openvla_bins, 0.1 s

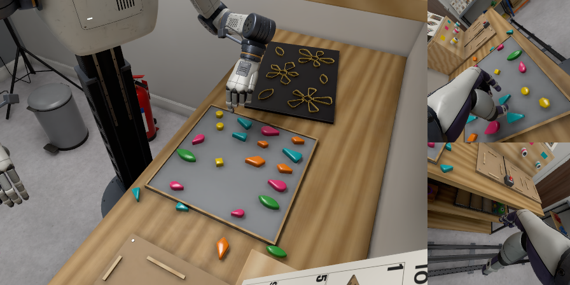R -498 98 797, 2 69 73, 60 58 -56, 96, tips 15 -12 123, 21 106 124, 4 106 125, -13 107 122, -28 104 102. L 65 -114 951, 1 69 72, 45 -65 61, 18, tips 15 -24 124, 15 -71 125, 6 -43 73, -10 -40 65, -22 -39 59. Base. Camera 724, -2 -69 -73

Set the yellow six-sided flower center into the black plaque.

128 128 128 128 128 128 255 128 128 128 128 128 128 128 128 128 128 128 128 128 128 128 121 127 143 130 125 122 54 128 128 128 127 129 128 128 128 128 128 128 128 128 128 128 128 128 128
